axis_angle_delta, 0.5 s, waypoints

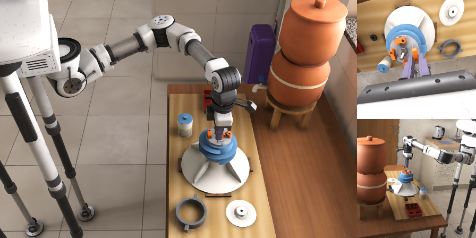R 671 -274 231, -1 1 -100, -23 -97 -1, 12. Camera 326 -967 1078, 20 67 -72, 96 -29 1

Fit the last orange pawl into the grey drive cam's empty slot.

position: 0.1 0.0 -0.9; rotation: -0.89 -0.41 0.22 0.1; gripper: 0.8
